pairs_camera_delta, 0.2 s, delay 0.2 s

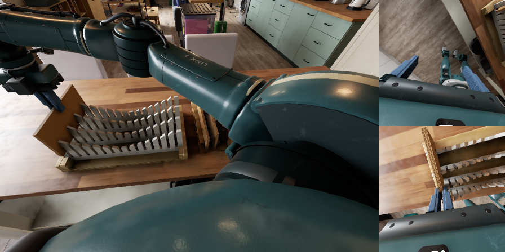R -389 -55 438, 0 66 75, 99 -8 7, 7. L -376 151 96, 0 66 75, 70 -54 47, 110. Base. Head -46 49. Camera 467, 0 -66 -75

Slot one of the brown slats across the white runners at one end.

R: position x=+1 y=+16 z=+18 rotation rx=+0.0 ry=+0.2 rz=-0.4 grip=-7 | L: position x=+0 y=+0 z=+0 | base forward=+0 left=+0 turn_left=+0.0
